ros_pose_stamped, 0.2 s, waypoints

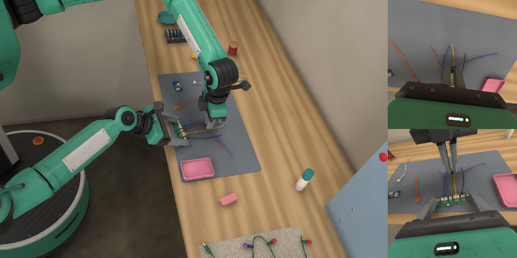R 613 292 16, 52 66 -54, 78 -62 0, 85. L 679 360 35, -1 -2 -100, 69 -73 0, 9. Camera 921 -278 870, -25 56 -79, 84 53 10
right_pose: {position: {x: 0.6127, y: 0.2922, z: 0.0160}, orientation: {x: -0.789, y: -0.382, z: -0.433, w: 0.210}}
right_gripper: {position: 0.0848}
left_pose: {position: {x: 0.6792, y: 0.3598, z: 0.0346}, orientation: {x: 0.929, y: 0.371, z: -0.009, w: 0.006}}
left_gripper: {position: 0.0091}

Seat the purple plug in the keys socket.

right_pose: {position: {x: 0.6137, y: 0.2917, z: 0.0070}, orientation: {x: -0.793, y: -0.382, z: -0.427, w: 0.207}}
left_pose: {position: {x: 0.6704, y: 0.3868, z: 0.0344}, orientation: {x: 0.897, y: 0.443, z: -0.008, w: 0.002}}
left_gripper: {position: 0.0068}
